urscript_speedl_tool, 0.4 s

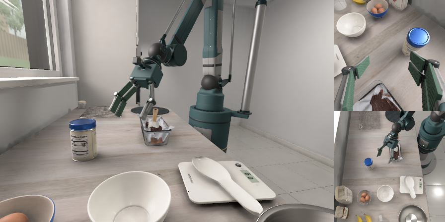R -131 131 556, -28 77 -57, -89 2 46, 117. Camera 288, 1 21 98, 100 -5 0

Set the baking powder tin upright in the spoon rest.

speedl(in_tool([0.028, 0.196, 0.042, -0.06, 0.02, 0.10]), a=5)
rq_move(68)
